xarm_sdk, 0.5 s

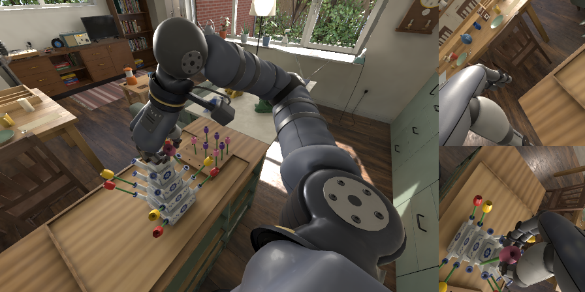R 384 -177 430, 34 -34 -88, 6 94 -34, 20, tips 15 28 124, 24 63 126, 6 63 126, -10 43 56, -22 42 51. L 534 295 454, 0 0 -100, -100 0 0, 96, tips 15 12 123, 21 -106 124, 4 -106 125, -13 -107 122, -28 -104 102. Base. Head -46 43. Camera 108 -60 702, 51 -52 -68, -72 -70 0
right.set_servo_cartesian([384.3, -177.3, 429.6, -159.0, 19.7, -176.4])
right.set_gripper_position(181)
right.move_thumb(14.9, 27.7, 124.4)
right.move_index(23.7, 62.8, 125.8)
right.move_middle(5.8, 63.4, 125.6)
right.move_ring(-9.9, 42.5, 56.0)
right.move_little(-21.9, 41.6, 50.9)
left.set_servo_cartesian([533.9, 295.0, 454.2, -179.9, 0.0, -90.0])
left.set_gripper_position(850)
left.move_thumb(15.1, 12.0, 123.1)
left.move_index(21.1, -105.7, 124.2)
left.move_middle(4.0, -106.2, 125.3)
left.move_ring(-12.5, -106.9, 121.5)
left.move_little(-28.1, -104.4, 102.2)
base.move(0.0, 0.0, 0.0)
head.move(-45.8, 43.0)

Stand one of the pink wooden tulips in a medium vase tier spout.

right.set_servo_cartesian([365.1, -82.5, 392.7, -152.7, 20.7, -162.8])
right.set_gripper_position(46)
right.move_thumb(15.9, 41.7, 120.4)
right.move_index(22.6, 56.0, 123.6)
right.move_middle(5.8, 55.9, 122.6)
right.move_ring(-10.0, 42.0, 56.2)
right.move_little(-21.4, 41.0, 51.6)
left.set_servo_cartesian([534.0, 295.3, 454.0, -180.0, 0.0, -90.0])
base.move(0.2, 0.0, 0.0)
head.move(-45.7, 43.0)
